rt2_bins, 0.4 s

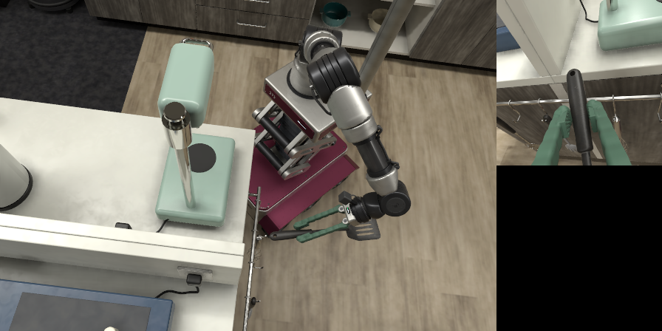R 476 414 388, 73 -36 -58, -50 -86 -10, 20. Camera 844 520 1412, -33 -31 -89, -78 63 7

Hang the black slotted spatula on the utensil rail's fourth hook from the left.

0 127 138 124 130 126 126 255
